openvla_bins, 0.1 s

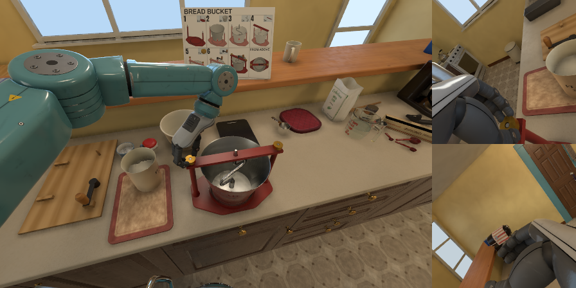R 483 -212 291, 8 -61 79, 100 6 -6, 40, tips 15 19 124, 21 74 125, 4 74 125. L -74 36 488, -1 69 72, 66 -54 53, 19, tips 16 -30 124, 24 -64 125, 6 -66 125. Base. Head 5 46. Camera 591, 0 -70 -72

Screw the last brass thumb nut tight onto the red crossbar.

128 128 128 128 128 128 107 128 128 128 128 128 128 128 128 128 128 128 127 128 128 128 13 129 136 132 128 125 130 128 124 130 128 128 128 128 128
